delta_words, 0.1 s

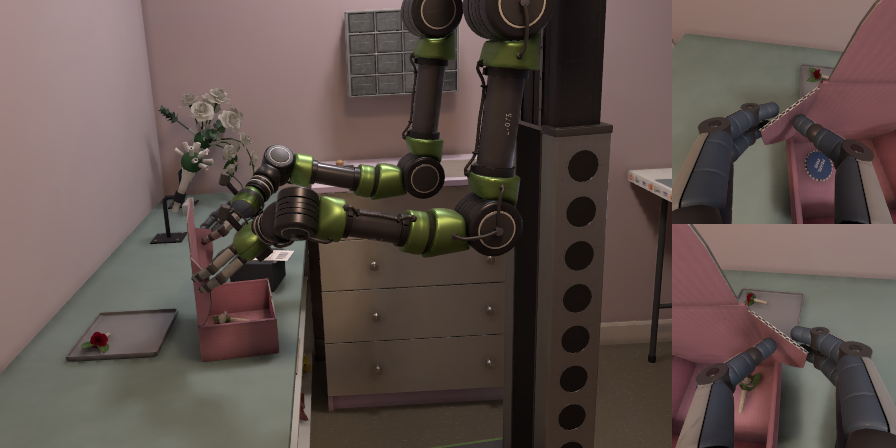R -310 435 1472, -79 58 -22, -27 0 96, 17, tips 0 -17 144, 12 15 144, -12 20 146. L -267 435 1205, -81 58 -4, -4 0 100, 17, tips 0 17 143, 12 -14 144, -12 -19 146. Base. Camera 614, -1 27 96, 100 5 0

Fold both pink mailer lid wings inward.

R right 7 near 3 cw 13 close 17t500505499i500498500m500493498 L right 5 away 6 ccw 13 close 16t500498500i500501500m500507498 B500500500
